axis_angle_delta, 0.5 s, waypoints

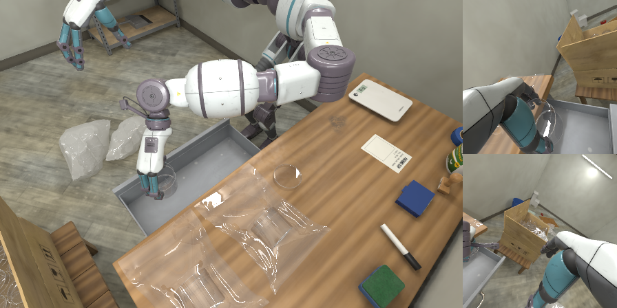R 854 67 1142, 0 0 -100, 100 0 0, 119, tips 21 -14 152, 30 130 154, 6 130 155. L 916 346 891, -1 0 -100, -71 -70 0, 81, tips 22 -7 153, 30 -109 155, 6 -109 155. Camera 1011 772 1544, -39 -43 -81, -75 67 1

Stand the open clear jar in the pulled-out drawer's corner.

right position: -0.1 0.0 0.0
left position: 4.3 -5.1 -9.8; rotation: 0.21 -0.97 -0.12 0.5; gripper: 6.7; thumb: 0.1 -1.7 0.0; index: 0.0 1.1 0.0; middle: 0.0 0.7 0.0
